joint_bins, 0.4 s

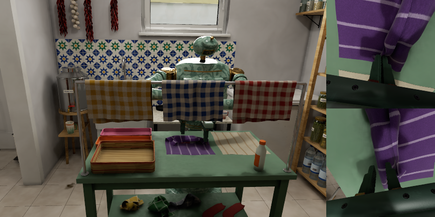R joints 86 44 -87 119 115 -109 20, 415 -166 71, -1 -1 -100, 100 0 -1, 22. L joints 79 3 -81 81 108 -117 25, 469 -40 42, 0 1 -100, -100 0 0, 2. Torso joints 300. Base. Camera 1637 -348 596, -95 5 -30, 5 100 2

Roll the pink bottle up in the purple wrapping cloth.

123 126 128 124 122 131 125 50 128 128 128 127 128 128 128 27 128 128 128 128
